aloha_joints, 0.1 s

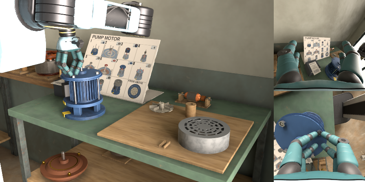R joints 78 18 -85 113 -100 95 107, 340 12 189, 0 0 -100, -98 22 0, 8, tips 18 -12 131, 19 12 131, -19 12 131, -19 -12 131. L joints -1 22 55 127 -81 85 -108, 412 367 404, 80 -60 -7, -55 -77 32, 112, tips 19 66 131, 19 -66 131, -19 -66 131, -19 66 131. Torso joints 772. Base. Camera -441 -784 472, 80 51 -32, 54 -84 -1
[-0.019, 0.382, 0.964, 2.219, -1.420, 1.482, -1.883, 1.00, 0.019, 0.066, 0.131, 0.019, -0.066, 0.131, -0.019, -0.066, 0.131, -0.019, 0.066, 0.131, 1.368, 0.311, -1.492, 1.978, -1.741, 1.664, 1.870, 0.07, 0.018, -0.012, 0.131, 0.019, 0.012, 0.131, -0.019, 0.012, 0.131, -0.019, -0.012, 0.131, 0.772, 0.000, 0.000, 0.000]

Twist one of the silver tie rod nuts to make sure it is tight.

[-0.019, 0.382, 0.964, 2.219, -1.420, 1.482, -1.883, 1.00, 0.019, 0.066, 0.131, 0.019, -0.066, 0.131, -0.019, -0.066, 0.131, -0.019, 0.066, 0.131, 1.367, 0.314, -1.497, 1.986, -1.750, 1.658, 1.849, 0.07, 0.018, -0.012, 0.131, 0.019, 0.012, 0.131, -0.019, 0.012, 0.132, -0.019, -0.012, 0.131, 0.772, 0.000, 0.000, 0.000]
